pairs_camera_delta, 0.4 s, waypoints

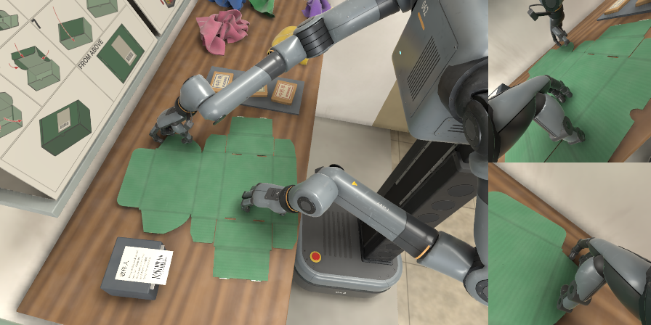R -221 -68 1000, 5 64 77, -98 -13 17, 36, tips 17 13 110, 27 86 113, 6 44 75, -13 41 67. L 63 119 876, 0 50 86, 91 36 -20, 72, tips 17 -2 124, 28 -91 125, 6 -90 124, -17 -91 121. Base. Camera 808, 2 -56 -83

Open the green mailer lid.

R: position x=+7 y=-17 z=-30 rotation rx=+0.0 ry=-0.3 rz=-0.5 grip=-15 thumb thumb_x=+0 thumb_y=+0 thumb_z=+0 index index_x=-1 index_y=-13 index_z=-3 middle middle_x=+0 middle_y=+0 middle_z=+0 ring ring_x=+0 ring_y=+0 ring_z=-1 | L: position x=+2 y=+9 z=+11 rotation rx=+0.0 ry=+2.7 rz=-1.6 grip=+7 thumb thumb_x=+0 thumb_y=+0 thumb_z=+0 index index_x=+0 index_y=+0 index_z=+0 middle middle_x=+0 middle_y=-16 middle_z=+2 ring ring_x=+0 ring_y=+0 ring_z=+0 | base forward=+0 left=+0 turn_left=+0.0
